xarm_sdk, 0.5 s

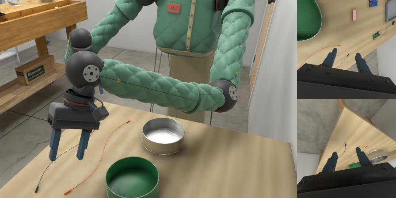R 672 -182 84, 33 40 -86, -72 70 5, 56. L 1015 -7 129, 43 -7 -90, 76 -51 40, 56. Camera 1334 347 546, -79 -35 -51, -41 91 1
right.set_servo_cartesian([672.4, -182.4, 84.1, 176.9, 31.0, -135.8])
right.set_gripper_position(433)
left.set_servo_cartesian([1015.0, -7.3, 128.9, 156.0, -9.5, 60.2])
left.set_gripper_position(433)

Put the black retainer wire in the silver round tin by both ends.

right.set_servo_cartesian([689.7, -162.0, 69.6, 178.3, 26.3, -144.1])
right.set_gripper_position(379)
left.set_servo_cartesian([1043.6, -62.9, 95.1, 169.3, -21.0, 42.9])
left.set_gripper_position(379)
